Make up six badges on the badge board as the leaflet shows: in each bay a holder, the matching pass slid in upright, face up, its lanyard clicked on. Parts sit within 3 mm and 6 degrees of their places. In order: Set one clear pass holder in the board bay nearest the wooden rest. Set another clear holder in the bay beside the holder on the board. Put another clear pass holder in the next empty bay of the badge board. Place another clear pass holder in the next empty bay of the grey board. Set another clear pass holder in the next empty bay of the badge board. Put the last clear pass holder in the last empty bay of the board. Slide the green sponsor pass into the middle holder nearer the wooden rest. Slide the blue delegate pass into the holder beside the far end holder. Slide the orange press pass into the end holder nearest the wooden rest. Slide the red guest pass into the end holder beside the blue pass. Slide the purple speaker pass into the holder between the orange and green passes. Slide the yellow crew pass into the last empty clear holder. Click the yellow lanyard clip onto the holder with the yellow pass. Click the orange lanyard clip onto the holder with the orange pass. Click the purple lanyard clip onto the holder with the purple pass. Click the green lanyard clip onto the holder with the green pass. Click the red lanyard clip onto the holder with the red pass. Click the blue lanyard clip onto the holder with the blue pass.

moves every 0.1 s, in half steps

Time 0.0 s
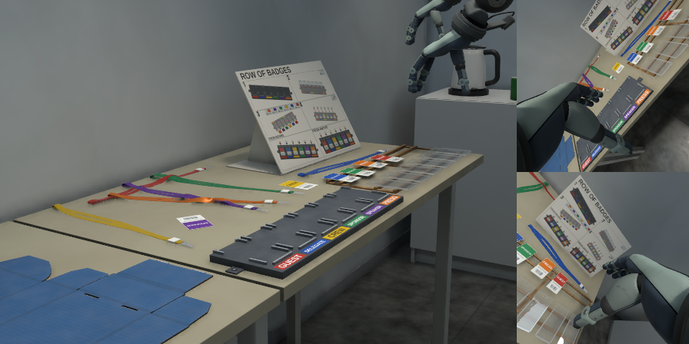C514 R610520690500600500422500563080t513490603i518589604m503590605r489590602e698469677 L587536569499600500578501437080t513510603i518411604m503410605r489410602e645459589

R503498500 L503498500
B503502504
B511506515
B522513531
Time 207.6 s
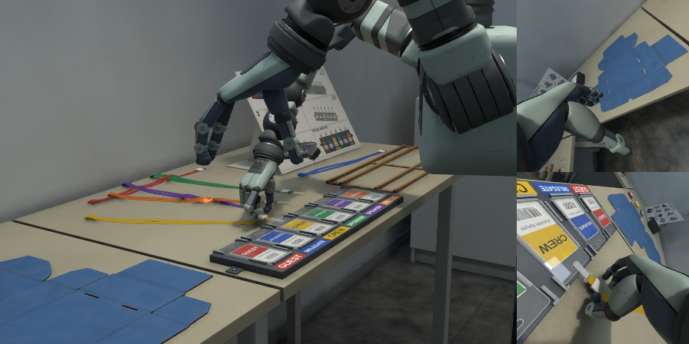C514 R499599569499600500444500417016t514519590i514559591m505536562r492534555e540494619 L497536429500600500598500480080t513510603i518411604m503410605r489410602e539460472

R503484500
hold
hold
hold
hold
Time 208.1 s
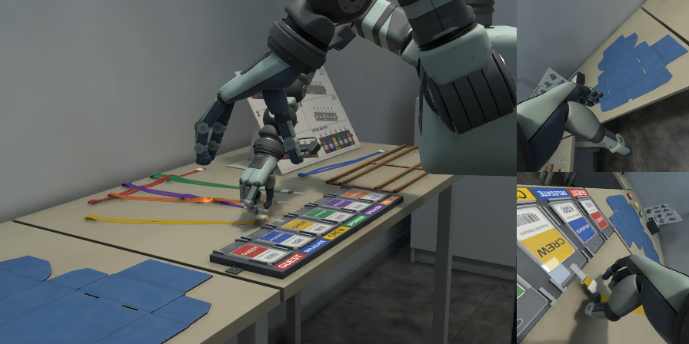C514 R499598569499600500444500417016t514519590i514559591m505536562r492534555e541493619 L497536429500600500598500480080t513510603i518411604m503410605r489410602e539460472

R508500494t500501500i500498500
R513500490t500505500i500495500
R517498490500498500500
R517498490i501495500
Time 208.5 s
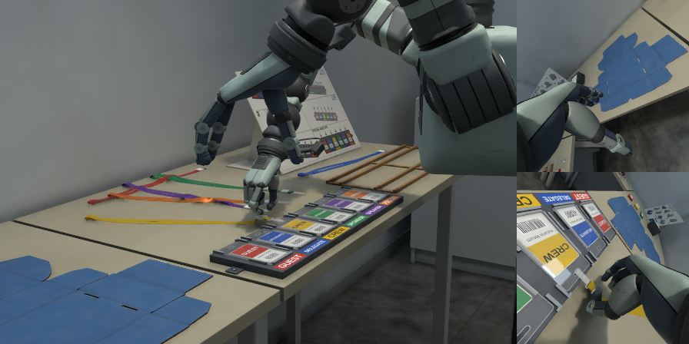C514 R501598567500600500444500417010t514523590i514555592m505536562r492534555e541492619 L497536429500600500598500480080t513510603i518411604m503410605r489410602e539460472

R517500490t501502500i501495500
R517500490i501495500
R517498490t500502500i500495500
R516498491t500503500i500495500
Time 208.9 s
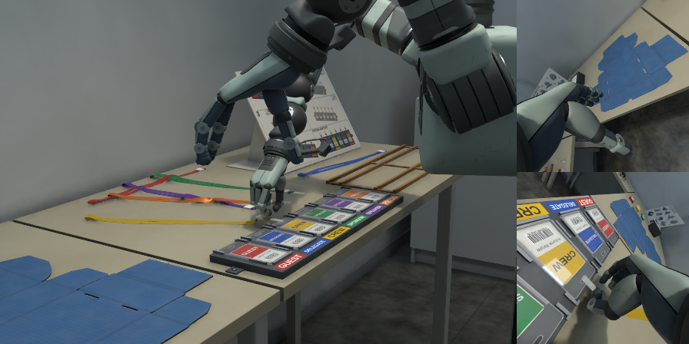C514 R504598565499600500444500417005t515525590i515549592m505536562r492534555e541492618 L497536429500600500598500480080t513510603i518411604m503410605r489410602e539460472

R517500490t500503500i500495500
R516500491t500503500i501495500
R514504492t500503500i501495499
R512506493t500504500
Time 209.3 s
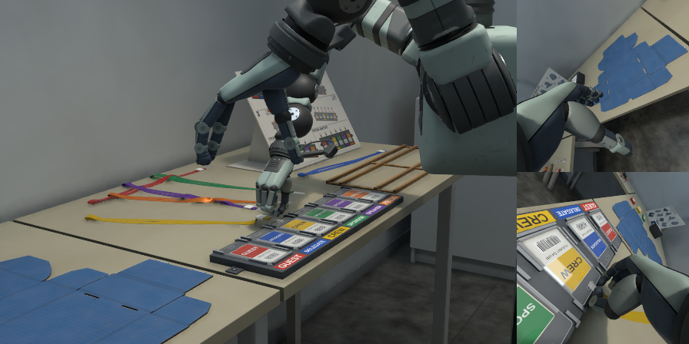C514 R507598563500600500444500417000t515529590i516544592m505536562r492534555e541492618 L497536429500600500598500480080t513510603i518411604m503410605r489410602e539460472

R509510496t500504500i500498500
R504514499t500504500i500499500
R503518500t500504500
R501522502500500500500t500504500
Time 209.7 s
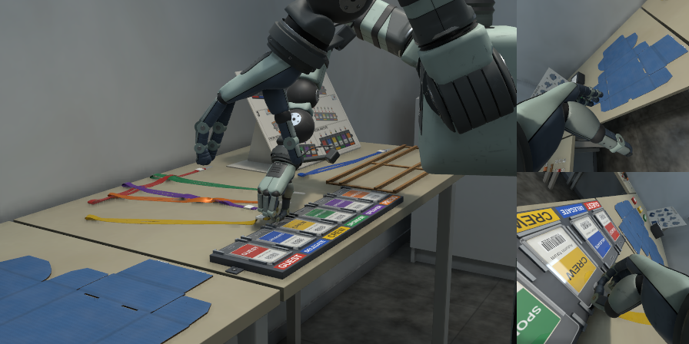C514 R508601562499600500444500417000t515532590i516542591m505536562r492534555e539494618 L497536429499600500598500480080t513510603i518411604m503410605r489410602e539460472

R503526500t500504500
R504532502
R504530502t500503501
R497500500500500500500t500502502
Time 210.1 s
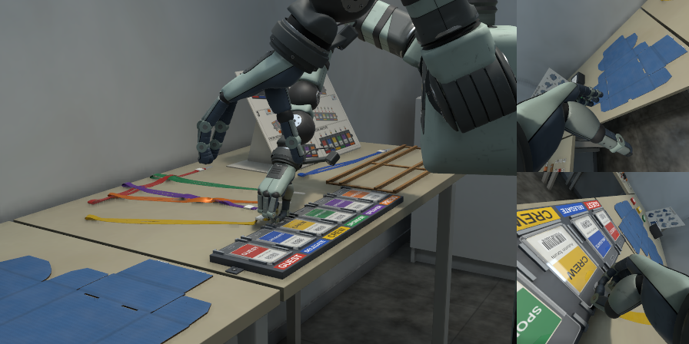C514 R508601562499600499444499417000t514532589i516542589m505536562r492534555e538495618 L497536429499600500598501480080t513510603i518411604m503410605r489410602e539460472

Rt500502502
Rt500503501
R506504501t500501500
Rt500502499i500498499m500500498r500500498
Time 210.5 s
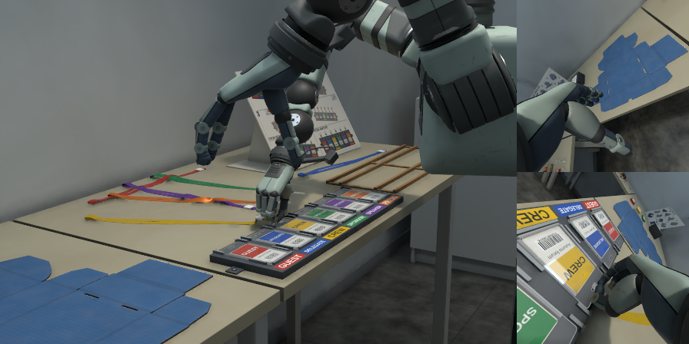C514 R507601562498600499444498417000t514533590i516543591m505536562r492534555e539495618 L497536429499600500598500480080t513510603i518411604m503410605r489410602e539460472

hold
R503500500t501502499m500500497r500500497
hold
R504498502i500499500m500500498r500500498
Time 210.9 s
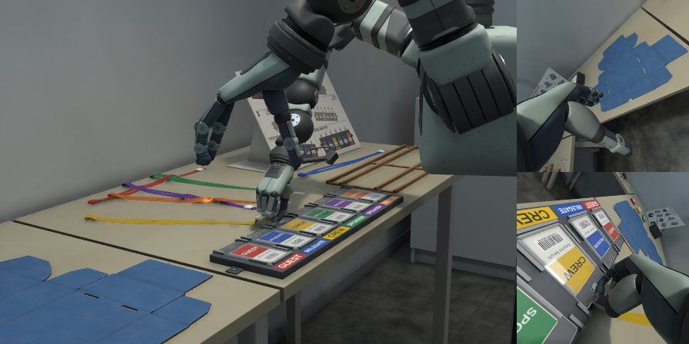C514 R507601562498600500444499417000t514533590i516542591m505536559r492534552e539495618 L497536429500600500598500480080t513510603i518411604m503410605r489410602e539460472

R507496502500500497500t500498500i499503500m500500499r500500499
R507492502t500492502i499511501m500500502r500500502
R504484502502500499500t500488500i498515500m500500502r500500504
R496476505t499489500i498513500
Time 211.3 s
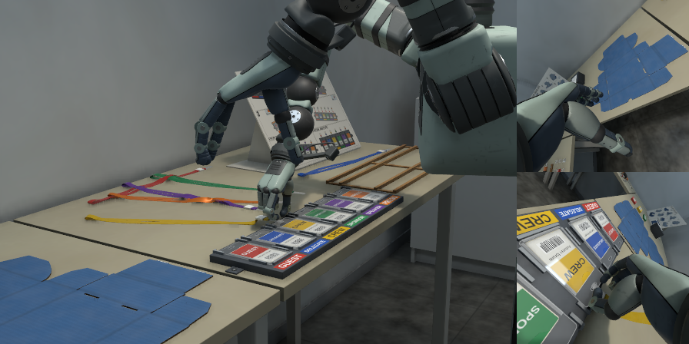C514 R508599563500600500444500417008t514525591i515554591m505536560r492534555e540493617 L497536429500600500598500480080t513510603i518411604m503410605r489410602e539460472

R479476515t500493500i499508500m500500502
R463480527t500497500m500500502
R455488533
R457494532
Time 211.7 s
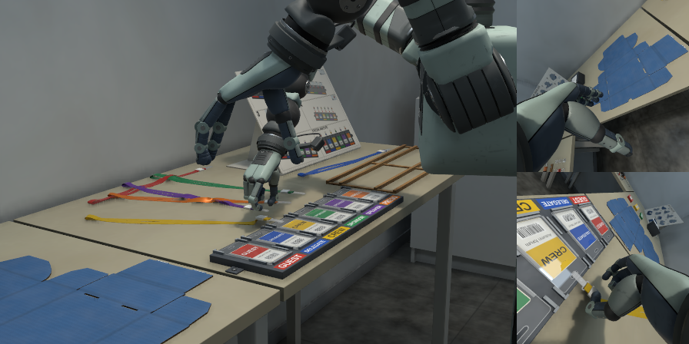C514 R500595568500600500444500417015t514520590i514559591m505536562r492534556e542490618 L497536429499600500598500480080t513510603i518411604m503410605r489410602e539460472

R474498519
R492498506
hold
R503498500500500500500
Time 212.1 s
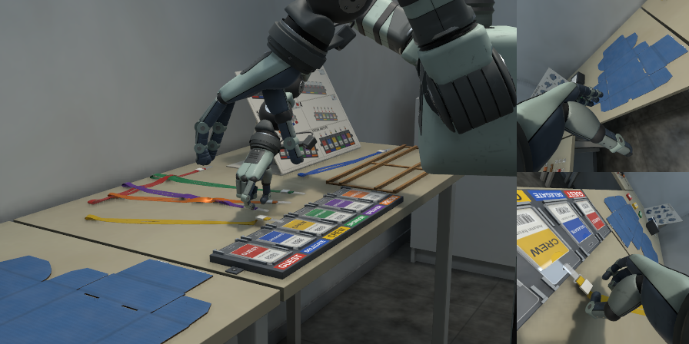C514 R497595570500600500444500417015t514520590i514559591m505536562r492534556e542491619 L497536429500600500598500480080t513510603i518411604m503410605r489410602e539460472

R503500500
hold
hold
hold
R503500500
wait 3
R505496524500496500500
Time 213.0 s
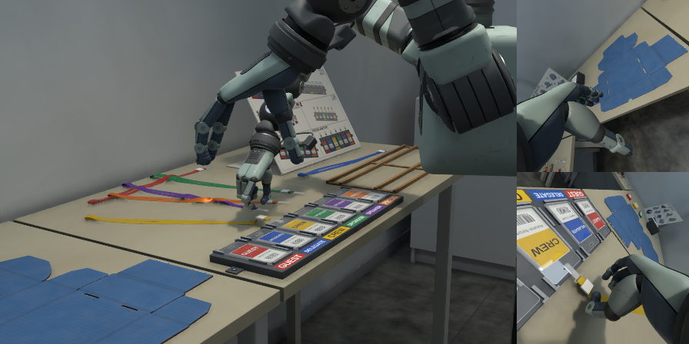C514 R497595570500600500444500417015t514520590i514559591m505536562r492534556e542491619 L497536429500600500598500480080t513510603i518411604m503410605r489410602e539460472

R508492548500490500500
R512492573498480501500
R515496588500472500500
R516498593500468500500
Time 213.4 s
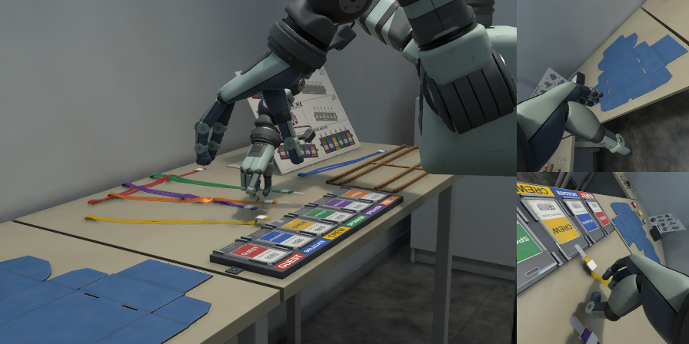C514 R499594583500600500456500410015t514520590i514559591m505536562r492534556e547491625 L497536429500600500598500480080t513510603i518411604m503410605r489410602e539460472

R515500588500466500500
R515506588500466500500
R516512585500470500500
R513520568500478500500
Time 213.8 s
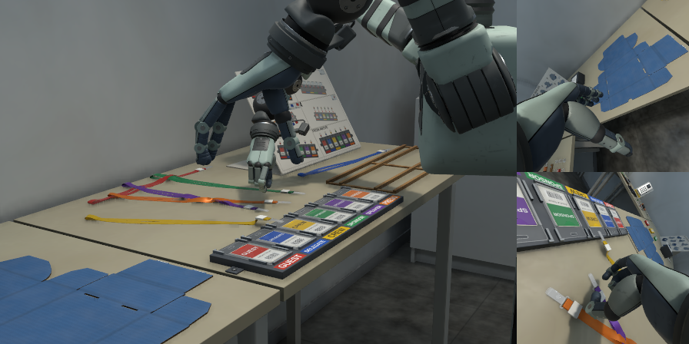C514 R502595602500600500479500402015t514520590i514559591m505536562r492534556e550493630 L497536429500600500598500480080t513510603i518411604m503410605r489410602e539460472

R508524544500488500500
R504518522
hold
R502500499502500499500
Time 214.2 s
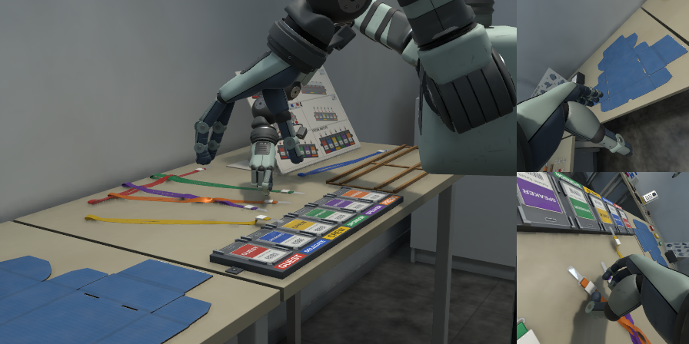C514 R503599609500600500484500401015t514520590i514559591m505536562r492534556e549497631 L497536429500600500598500480080t513510603i518411604m503410605r489410602e539460472

R503498498
R502500499
R502510499500498500500
R502520499
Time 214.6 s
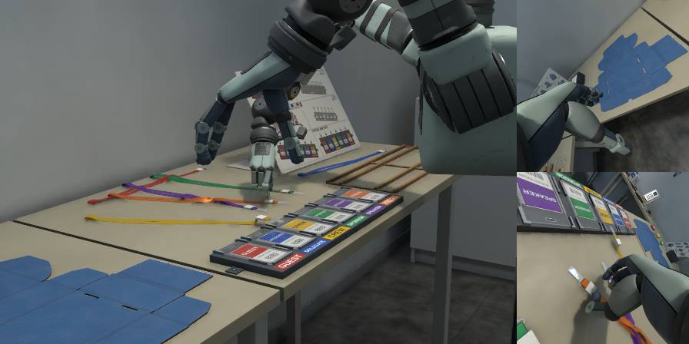C514 R503600608500600501485501401015t514520590i514559591m505536562r492534556e549497631 L497536429499600500598500480080t513510603i518411604m503410605r489410602e539460472

R502524499500498500500
R502520499
R502514499
R503506500
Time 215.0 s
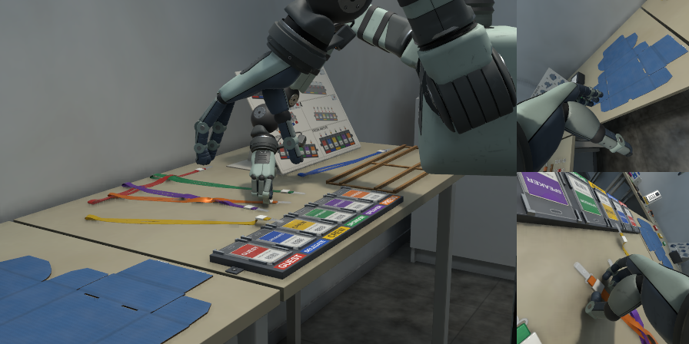C514 R503604608501600501486501401015t514520590i514559591m505536562r492534556e547501631 L497536429500600500598500480080t513510603i518411604m503410605r489410602e539460472

R503502500
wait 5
R502498499
hold
hold
Rt500503500i500497500
Rt500505500i500495500
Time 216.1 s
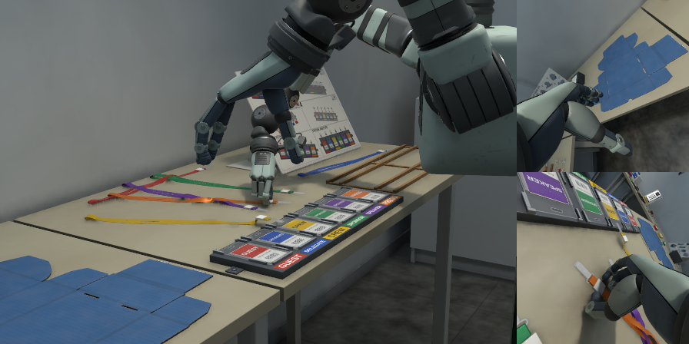C514 R503605608500600501486501401014t514521590i514559591m505536562r492534556e546501631 L497536429500600500598500480080t513510603i518411604m503410605r489410602e539460472

R503498500
Ri500495500
Ri500495500
Rt500501500
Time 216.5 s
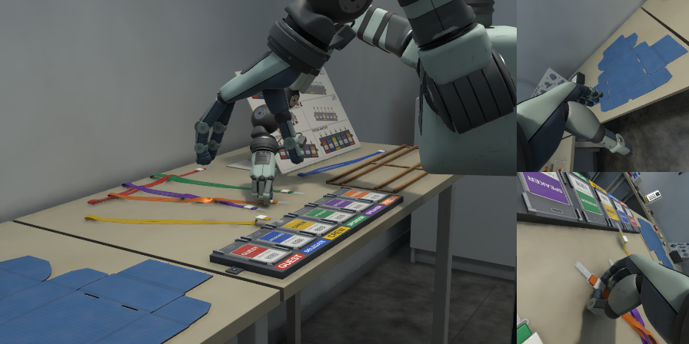C514 R503605608500600501486501401007t514525591i515553592m505536562r492534556e547501631 L497536429500600500598500480080t513510603i518411604m503410605r489410602e539460472

Rt500498499i500499499
Rt500501498i500497498m500500499r500500498
Rt501502498i501497498m500500497
Rt501504499i501497499r500500497
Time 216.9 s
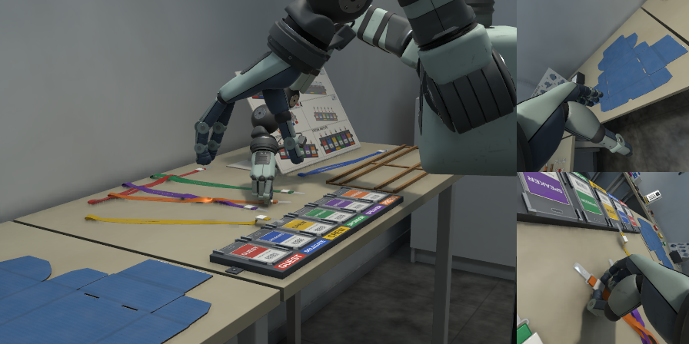C514 R503605608501600501486501401007t514524590i515552591m505536561r492534554e547501631 L497536429500600500598500480080t513510603i518411604m503410605r489410602e539460472

Rt501504499i501496499m500500497
Rt501505499i501495498m500500497r500500498
Ri501494497r500500498
R502496499t501506498i501493497m500500497r500500498
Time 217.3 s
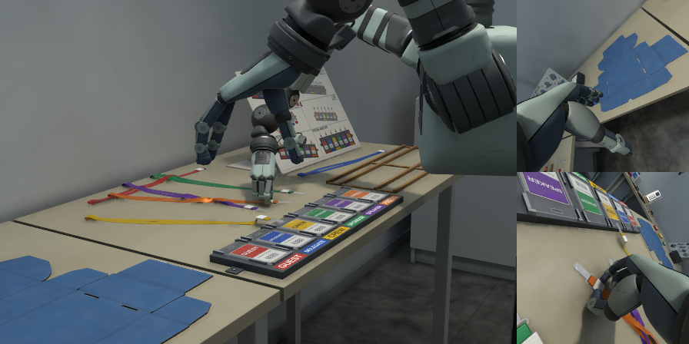C514 R503604608500600501486501401007t515525590i515552592m505537557r492534552e547501631 L497536429500600500598500480080t513510603i518411604m503410605r489410602e539460472

R502488499
R510474500t500507497m500500498r500500498
R524460505500502500500
R545454514500510500500m500501498r500500498e553458521
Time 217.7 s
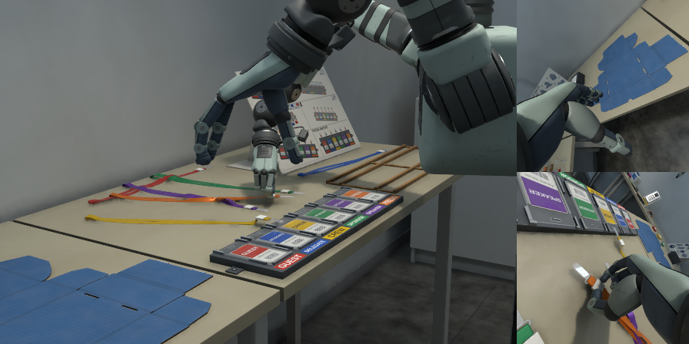C514 R505600609501600501485501401007t515525591i515552592m505537555r492534550e549496631 L497536429500600500598500480080t513510603i518411604m503410605r489410602e539460472

R572454524500522500500e577452530
R589466526499530498500
R592482527499534498500t501507497r500501499
R589494526500536500500
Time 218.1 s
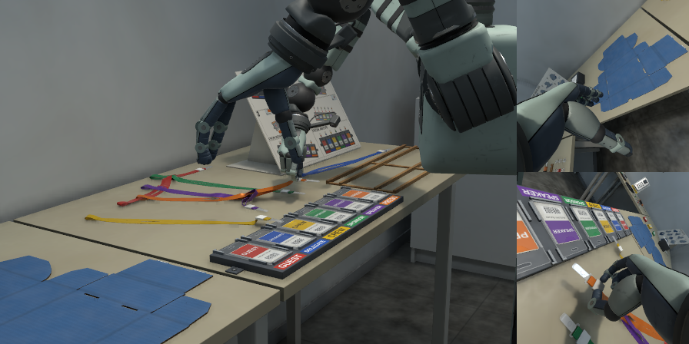C514 R522593614501600500466500406007t514525591i515552592m505538553r492534548e567487637 L497536429499600500598500480080t513510603i518411604m503410605r489410602e539459472

R586502526500536500500
R581508522499530498500
R565512517499520498500m500500499r500501499
R535516514502512499500e503500500
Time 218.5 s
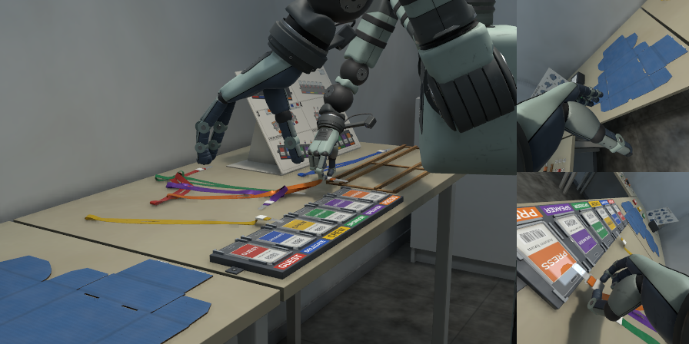C514 R538594619501600499446500416007t514525591i515552592m505538553r492535548e582485641 L497536429499600500598500480080t513510603i518411604m503410605r489410602e539459472

R497518510e474508499
R474516505e470516503
R470514503e478520507
R480508503e486514505
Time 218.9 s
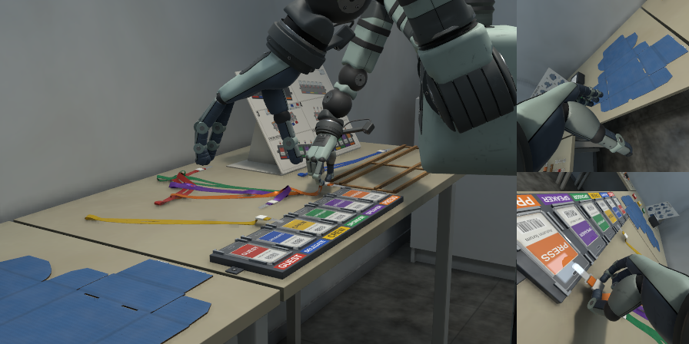C514 R535598621502600500444501417007t514525591i515552592m506538552r492536547e577487641 L497536429500600500598500480080t513510603i518411604m503410605r489410602e539460472

R493502500e494508502
Re497502500
hold
hold
